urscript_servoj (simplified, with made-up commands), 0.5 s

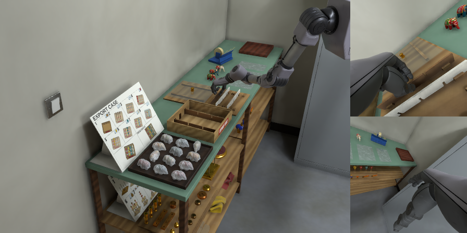R joints -47 140 122 8 -28 133, 507 -299 345, 0 0 -100, 100 0 0, 96, tips 15 -12 123, 26 105 124, 5 106 125, -16 106 122, -40 102 103. L joints 15 11 56 -31 -43 65, 545 462 50, 10 10 -99, -67 -73 -14, 13, tips 15 -33 125, 22 -61 126, 5 -61 125, -11 -40 66, -27 -38 59. Torso joints 670. Base. Camera -1355 1194 1081, 84 -20 -51, -23 -97 0
right: servoj([-0.8273, 2.4440, 2.1229, 0.1358, -0.4811, 2.3259])
right: rq_move(0)
right: set_thumb([0.015, -0.012, 0.123])
right: set_index([0.026, 0.105, 0.124])
right: set_middle([0.005, 0.106, 0.125])
right: set_ring([-0.016, 0.106, 0.122])
right: set_little([-0.040, 0.102, 0.103])
left: servoj([0.2596, 0.1980, 0.9818, -0.5353, -0.7494, 1.1379])
left: rq_move(220)
left: set_thumb([0.015, -0.033, 0.125])
left: set_index([0.022, -0.061, 0.126])
left: set_middle([0.005, -0.061, 0.125])
left: set_ring([-0.011, -0.040, 0.066])
left: set_little([-0.027, -0.038, 0.059])
set_torso([0.670])
set_base([0.000, 0.000, 0.0000])

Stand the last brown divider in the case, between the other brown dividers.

left: servoj([0.2681, 0.1954, 0.9408, -0.5570, -0.7201, 1.1642])
left: rq_move(254)
left: set_thumb([0.015, -0.042, 0.124])
left: set_index([0.020, -0.052, 0.125])
left: set_middle([0.005, -0.051, 0.125])
left: set_ring([-0.012, -0.040, 0.066])
set_base([0.000, 0.000, 0.0001])
